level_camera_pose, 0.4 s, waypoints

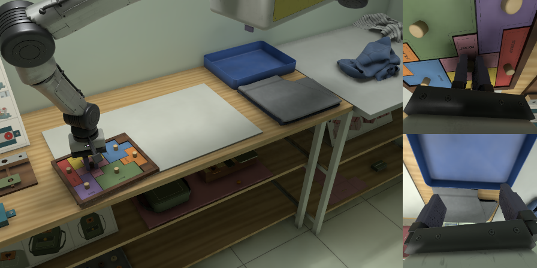R 226 615 1527, 0 100 0, 71 0 70, 94. L -317 794 905, 0 100 0, -95 0 -31, 13. Base. Camera 826, 0 60 80, 100 -1 0
R556654632500600500571500570094 L421698476500600500405500469013 B500500500

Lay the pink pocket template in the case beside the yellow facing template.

R557654632 L421698476500600500405500469036
